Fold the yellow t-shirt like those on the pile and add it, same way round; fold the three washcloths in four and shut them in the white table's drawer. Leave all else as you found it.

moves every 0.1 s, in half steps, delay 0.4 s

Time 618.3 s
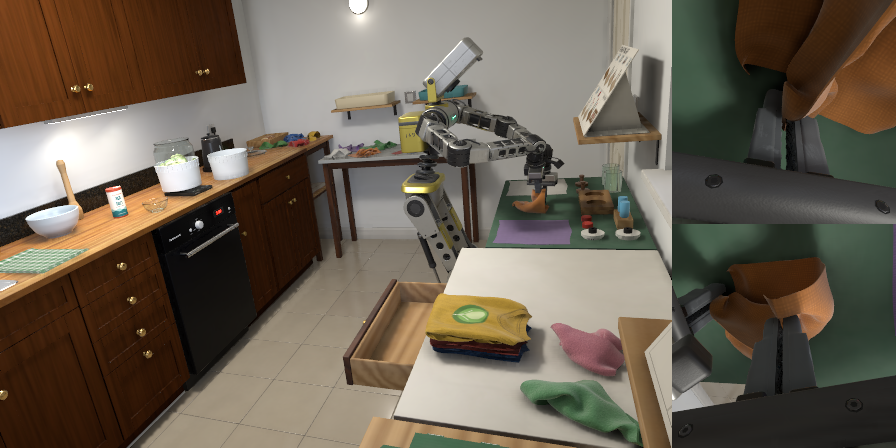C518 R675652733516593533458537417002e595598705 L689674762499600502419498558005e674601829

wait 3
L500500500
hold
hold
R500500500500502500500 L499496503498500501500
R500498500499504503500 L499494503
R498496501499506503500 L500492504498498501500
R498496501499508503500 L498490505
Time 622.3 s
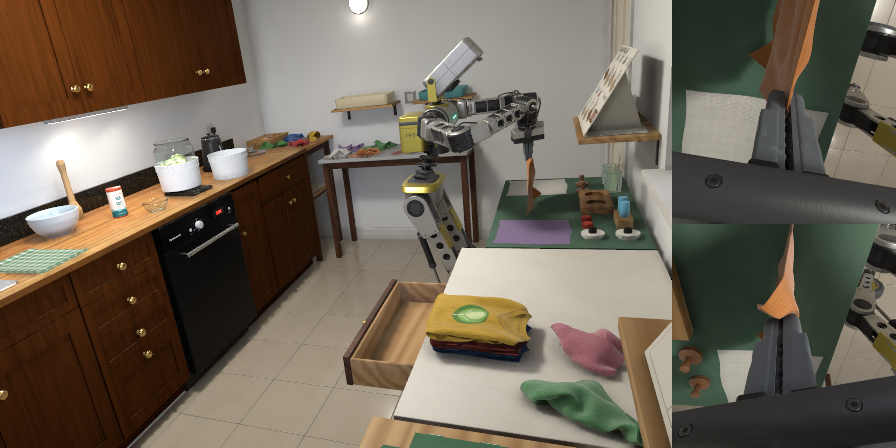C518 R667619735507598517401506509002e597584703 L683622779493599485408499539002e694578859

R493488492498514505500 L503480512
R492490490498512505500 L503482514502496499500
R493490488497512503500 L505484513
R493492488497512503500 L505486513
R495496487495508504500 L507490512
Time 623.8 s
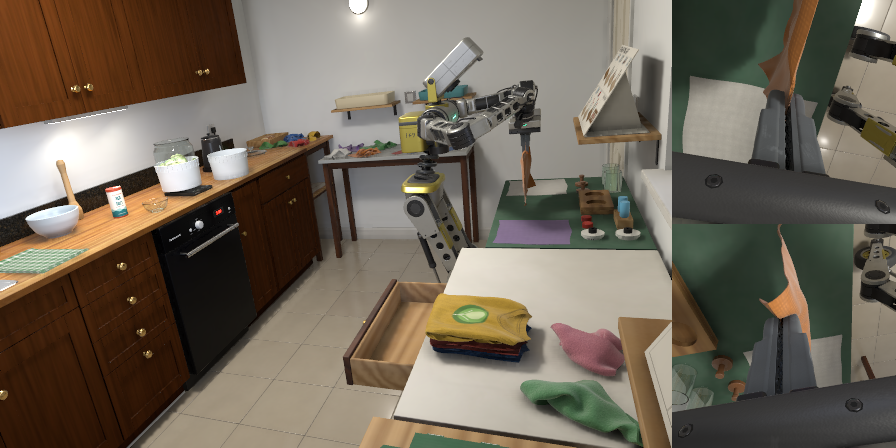C518 R664611736507598517406500534002e597581703 L682611782493598483406500535002e695573862

hold
hold
hold
hold
hold
R501502491497502499500 L509500505501500497500
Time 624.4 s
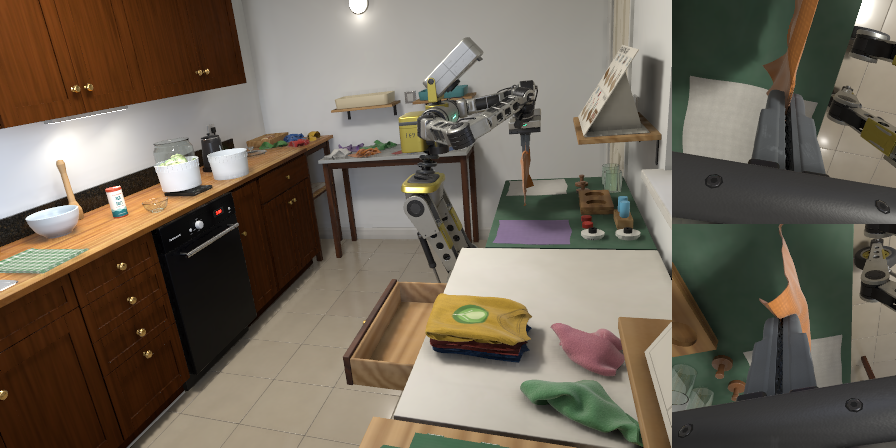C518 R664611736507598517406500534002e597581703 L682611782493598483406500535002e695573862

R504502490497502497500 L512500504500500496500
R506502489496500495500 L514502503500498494500
R509504490496500495500 L516502502499498492500
R509504490495500493500 L515500500501500491500
R509502490495500493500 L515500500501500493500
R509502490495500493500 L515502500499498492500
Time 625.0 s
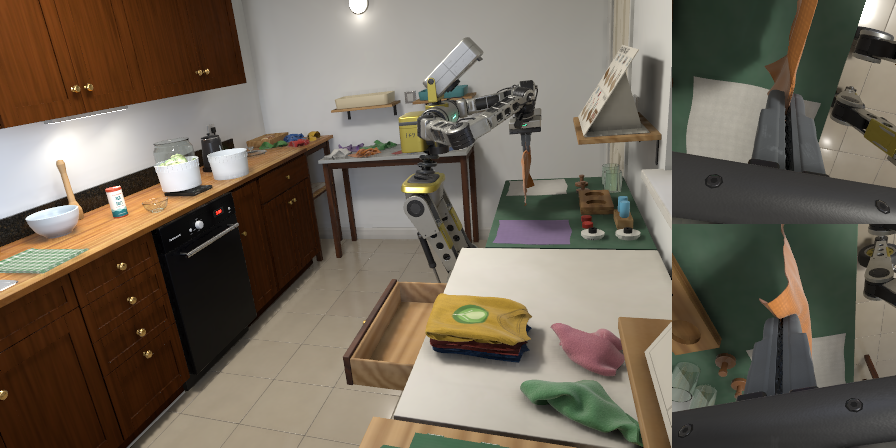C518 R665611736509598517406502535002e597581703 L683611782495598482407502536002e695573862

R511502491495500493500 L515502500499498492500
R511504491495500493500 L517502500501500491500
R513504490496500491500 L516502498500500489500
R515504490496500489500 L517502495498500490500
R516502491496500489500 L519502494497500488500
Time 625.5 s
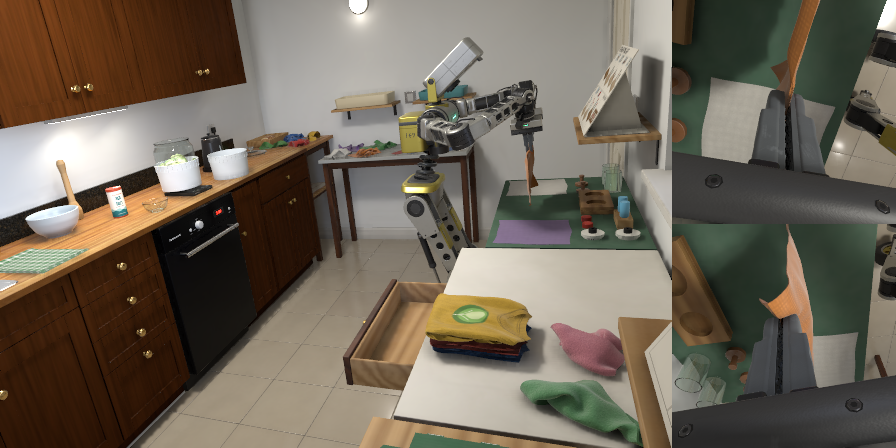C518 R668611735515598516407508535002e596582703 L685611781501598481407508535002e695572862

R518502491496500489500 L519502494497498488500
R520504492496500489500 L519502494497498486500
R520504492497500486500 L523504493498500486500e499490503
R522504491496500484500 L525504492498500486500
R524504490496500484500 L524502490496500484500
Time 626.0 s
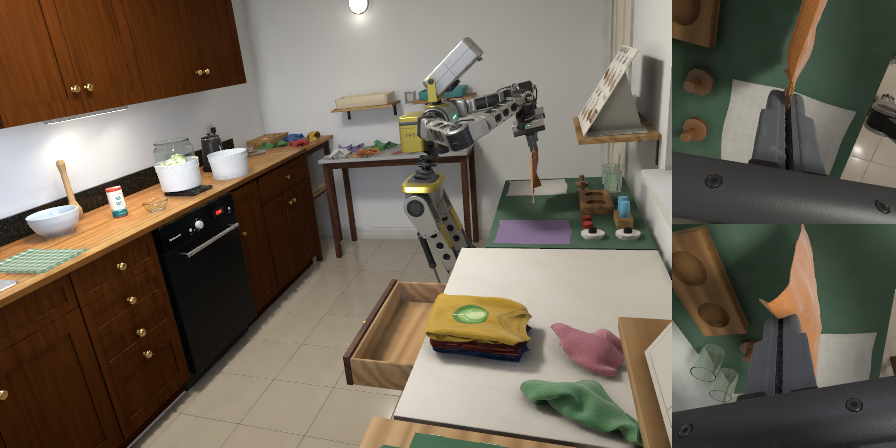C518 R672611734524596513408518534002e596582703 L690611779511597479408518534002e694571861

R524506490496498484500 L525504492495500483500
R528506489495498483500 L529506491495500483500
R532508487495498483500 L530508490498500484500
R535516486497498482500 L535514486496500484500
R539524484497498482500 L539522484493500483500
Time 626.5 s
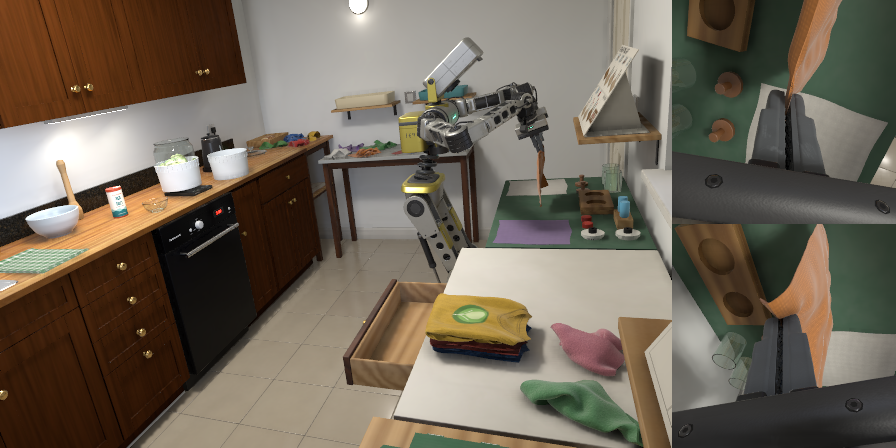C518 R678612732536593510411531534002e595584702 L696612777524594476411531533002e694570861

R539530484497498482500 L540530486495500483500
R533534487497496482500 L536534488495500483500
R522538489500496483500 L522538491494500485500
R507540495501496487500 L507540497495500487500
R490542502504496488500e466508496 L493542505496500491500
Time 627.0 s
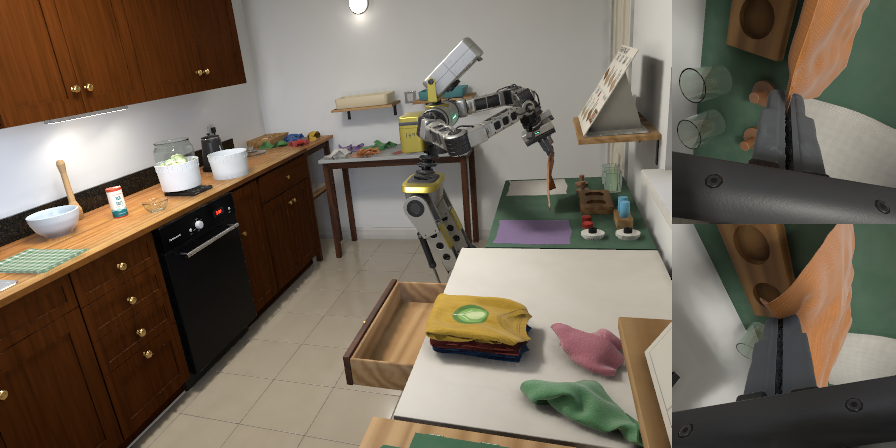C518 R688616729550586508417546531002e594587702 L705616774537588472417545531002e694571861

R479546506505494491500 L481546507498500494500
R474546506506494493500 L474546510499500496500
R473546507504496494500 L472546511499500496500e501514502
R471544507 L474542510
R470542510 L472540511501500497500
